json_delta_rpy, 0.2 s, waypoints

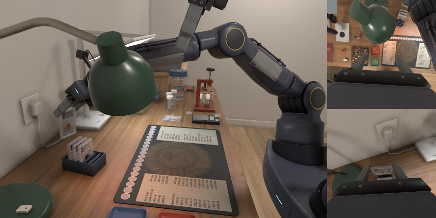R 782 -7 180, 74 -8 -66, -19 -98 -10, 63. L 448 144 387, 32 4 -95, -1 -100 -5, 84. Camera 430 592 415, 11 -94 -33, -99 -13 3

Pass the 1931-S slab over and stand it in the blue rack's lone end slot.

{"right": {"position": {"x": 0.1, "y": 0.8, "z": -33.9}, "rotation": {"roll": 0.0, "pitch": 0.1, "yaw": 0.1}, "grip": 0.51}, "left": {"position": {"x": 0.1, "y": 0.0, "z": 0.0}}}
